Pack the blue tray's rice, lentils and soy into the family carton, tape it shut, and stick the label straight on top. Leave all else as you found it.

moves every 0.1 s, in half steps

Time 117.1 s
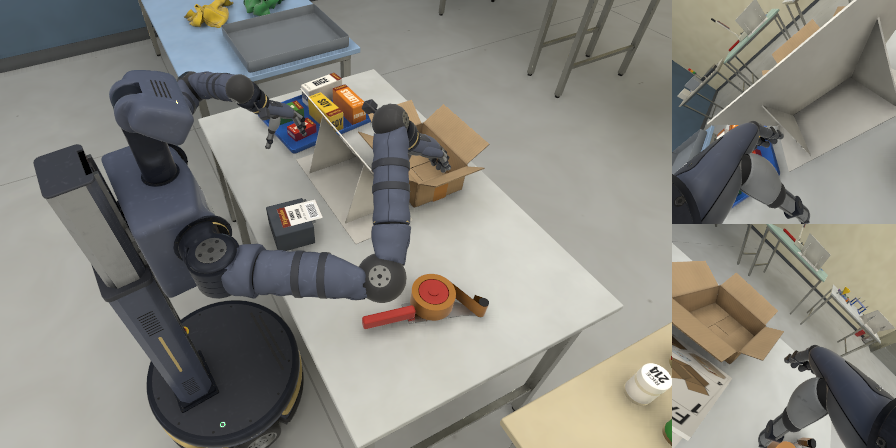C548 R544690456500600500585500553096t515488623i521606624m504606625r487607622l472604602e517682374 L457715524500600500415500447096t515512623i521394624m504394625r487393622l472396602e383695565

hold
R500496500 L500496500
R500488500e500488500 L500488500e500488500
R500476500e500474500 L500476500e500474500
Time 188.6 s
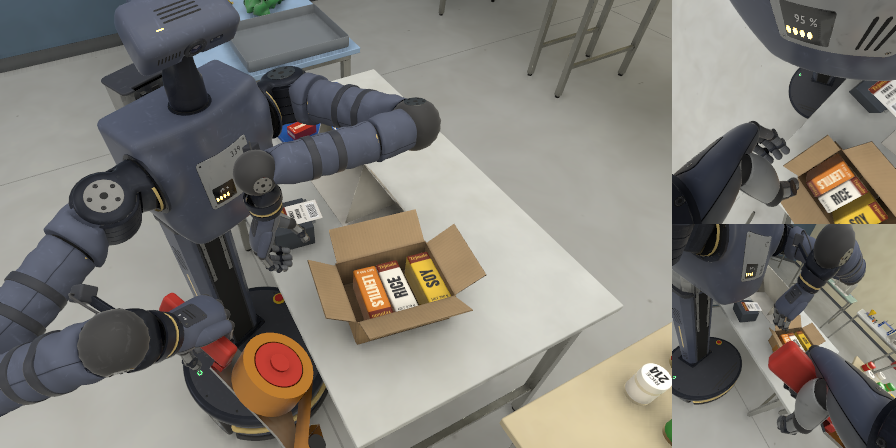C548 R445666335493600505559500581006t497511623i520533574m505530576r492523575l482529588e367654310 L475679393562577517574436521036t515478624i521427625m504427626r487427622l472425609e533630424

B501500523
R504496502 B501500527
B501500532
B501500537
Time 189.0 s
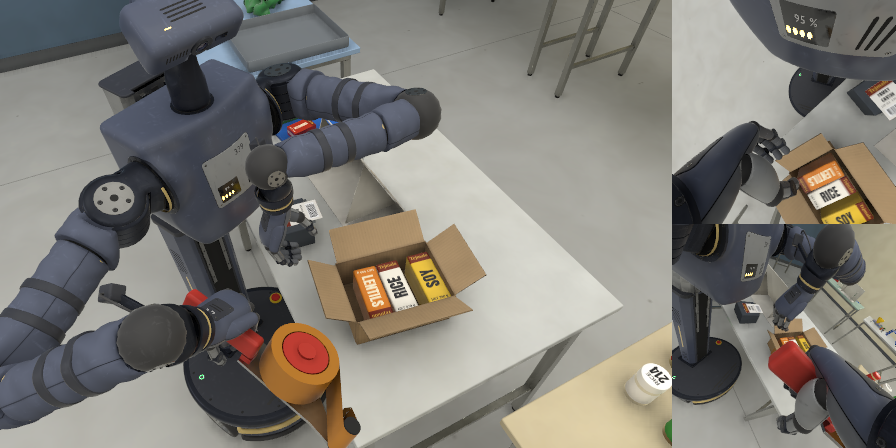C548 R454666337493600505552500585006t497511623i520533574m505530576r492523575l482529588e378654306 L479679397560577522572436527036t515478624i521427625m504427626r487427622l472425609e534630433

B501500541
L500500504 B501500545
B501500549
B502500553
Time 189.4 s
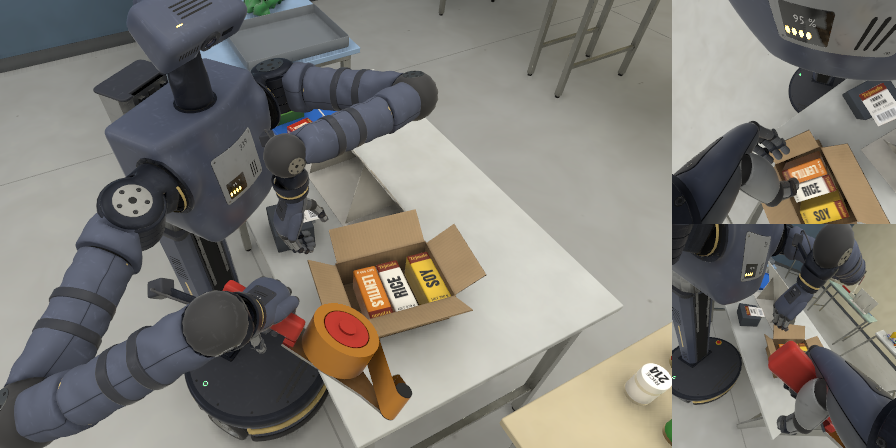C548 R468666342492600504540500592006t497511623i520533574m505530576r492523575l482529588e397654301 L485679406557577530567436537036t515478624i521427625m504427626r487427622l472425609e535630449

R500498502 L500500502500498500500 B502500557
R502498502 B502500561
B502500564
B502500567
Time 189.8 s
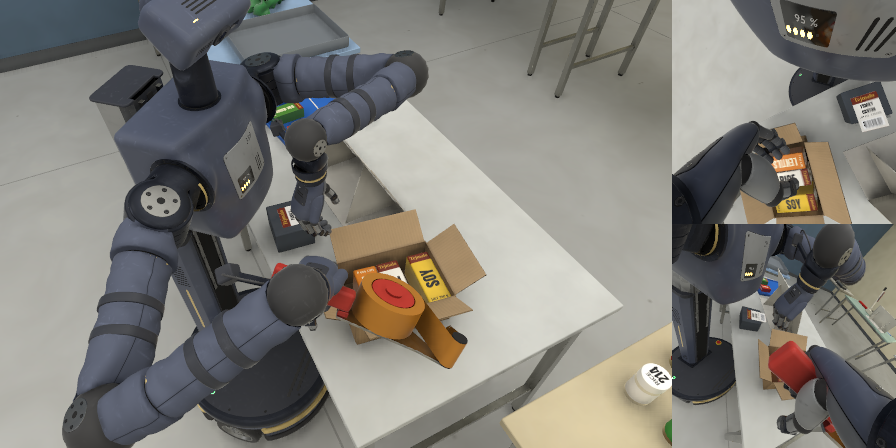C548 R487666353491600502523500597006t497511623i520533574m505530576r492523575l482529588e424654299 L491679418550577541559436549036t515478624i521427625m504427626r487427622l472425609e532630469

B502500571
B502500574
B502500576
B502500577
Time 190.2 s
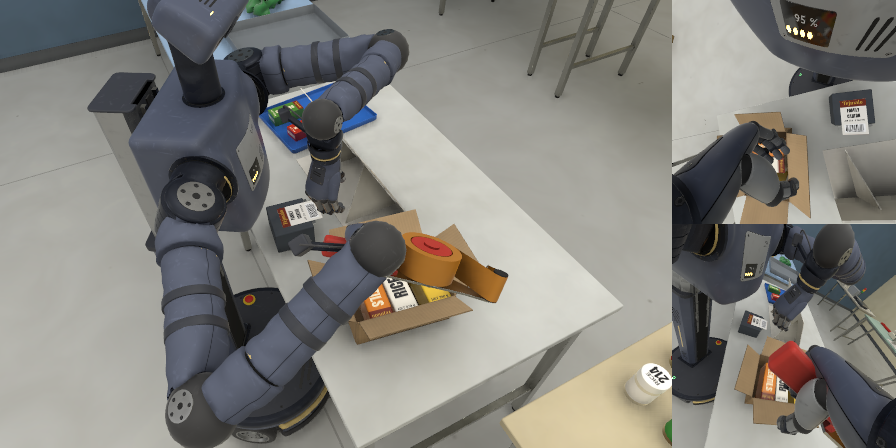C548 R505666369491600500500500600006t497511623i520533574m505530576r492523575l482529588e457654304 L495679434539577551547436561036t515478624i521427625m504427626r487427622l472425609e524631493

B502500580
B502500582
B503500583
B503500584
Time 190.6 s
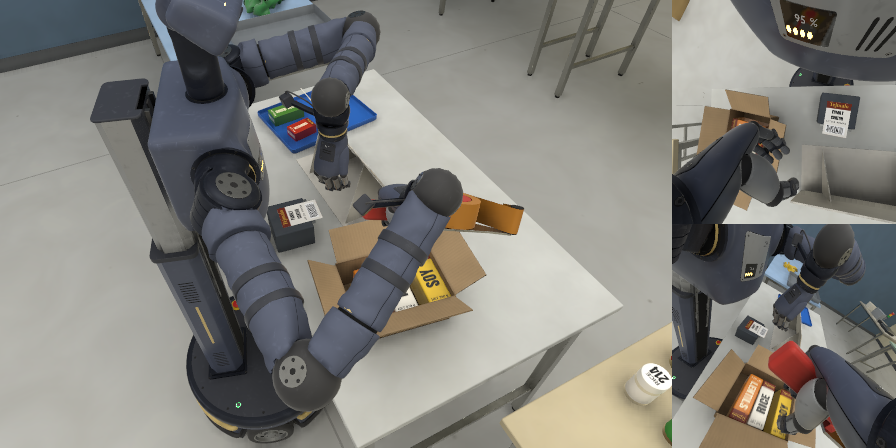C548 R521666392491600498476500597006t497511623i520533574m505530576r492523575l482529588e490654317 L495679453526577559530436570036t515478624i521427625m504427626r487427622l472425609e508631517

B503500585
R498496502500498496500 B502500586
B502500586
B503500586
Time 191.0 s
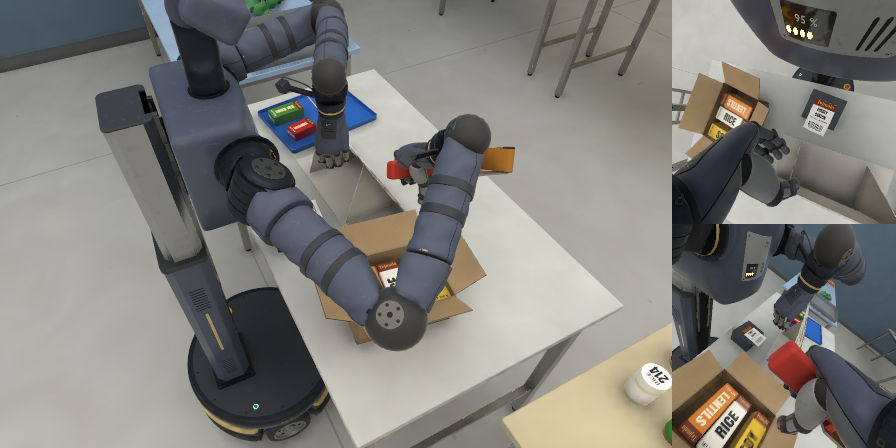C548 R531666420492600496451500587006t497511623i520533574m505530576r492523575l482529588e521654339 L491679471509577563511436576036t515478624i521427625m504427626r487427622l472425609e487631537

B503500586
B502500586
B502500584
L496498500 B503500583
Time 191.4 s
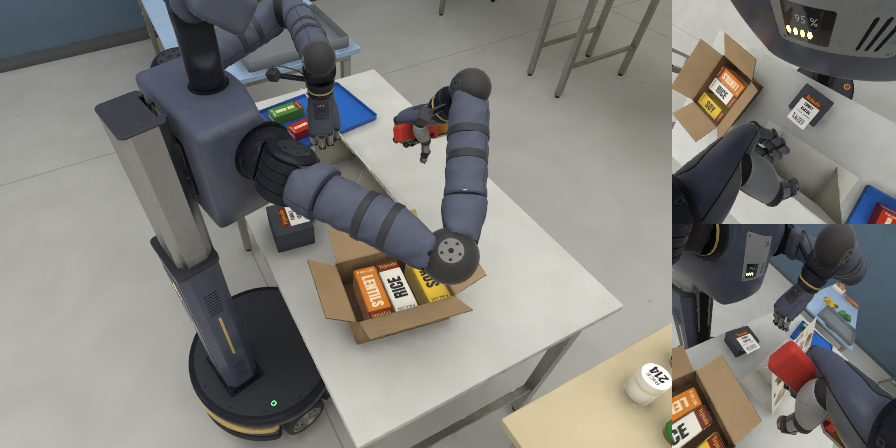C548 R534666449494600494430500571006t497511623i520533574m505530576r492523575l482529588e545654368 L481679488493577564491436576036t515478624i521427625m504427626r487427622l472425609e460631551

B503500581
B502500580
B502500578
R498496498 B503500575
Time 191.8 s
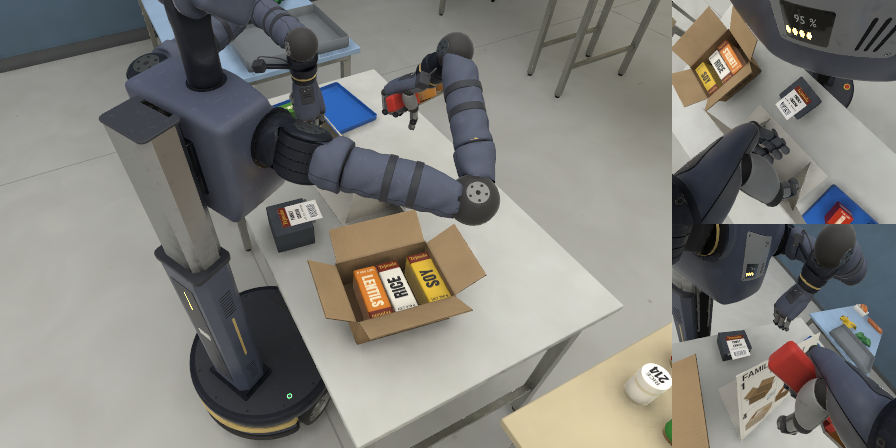C548 R529666476495600492415500552006t497511623i520533574m505530576r492523575l482529588e560654401 L469679502477577560473436572036t515478624i521427625m504427626r487427622l472425609e433630557

B503500572
B502500569
B502500566
B502500563
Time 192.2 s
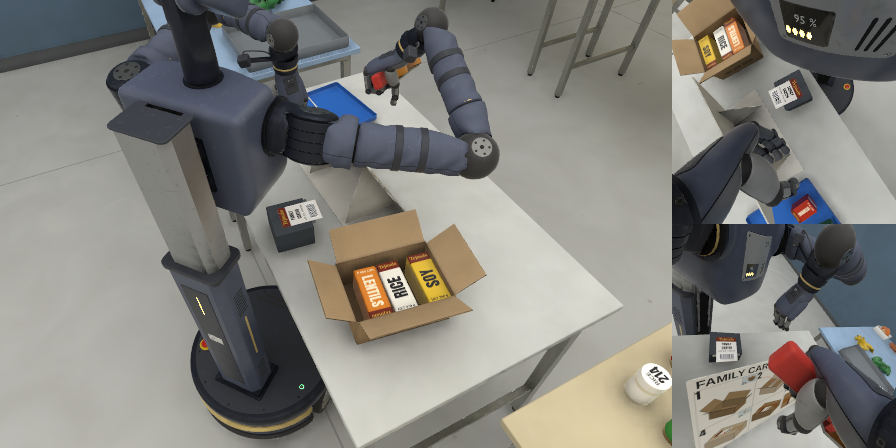C548 R520666498497600492406500533006t497511623i520533574m505530576r492523575l482529588e566654431 L455679510465577554458436564036t515478624i521427625m504427626r487427622l472425609e409630557

B502500560
B501500556
R500496498504502500500 B501500551
L500500498 B502500547
